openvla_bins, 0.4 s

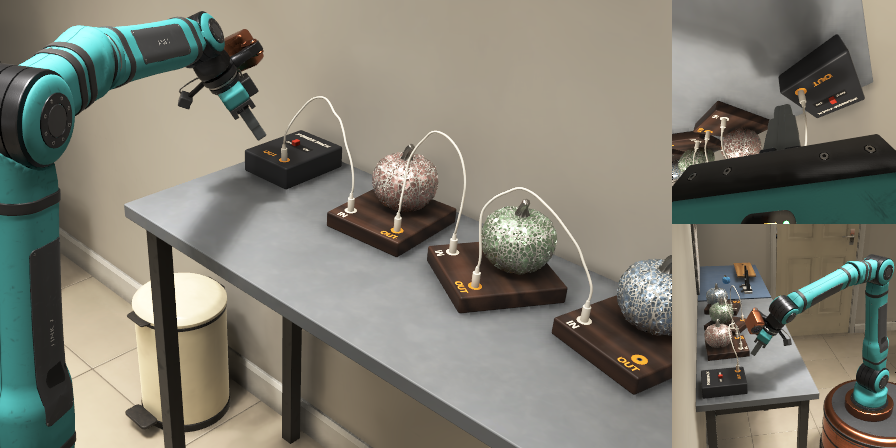R -152 -181 1662, 46 69 56, -32 -46 83, 0. Camera 1624, 3 -88 -48

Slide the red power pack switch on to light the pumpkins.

142 94 189 124 143 150 0
